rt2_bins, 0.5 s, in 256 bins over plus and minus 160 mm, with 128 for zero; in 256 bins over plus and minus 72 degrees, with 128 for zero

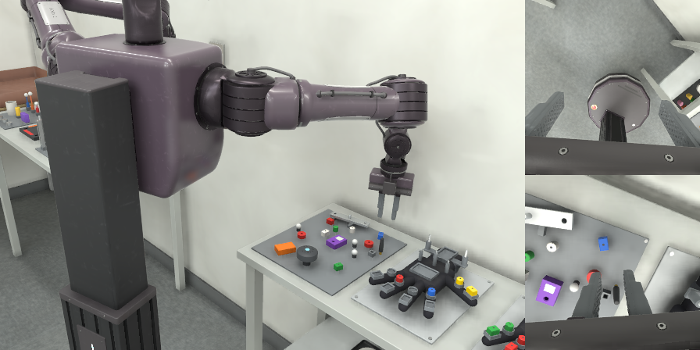R 538 -381 95, 0 0 -100, 16 -99 0, 25. L 424 286 315, 0 0 -100, 39 -92 0, 110. Base. Camera -679 -684 747, 79 45 -41, 50 -87 1

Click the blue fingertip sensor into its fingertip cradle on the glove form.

0 144 140 91 128 128 128 197 128 128 128 128 128 128 0 128 128 128
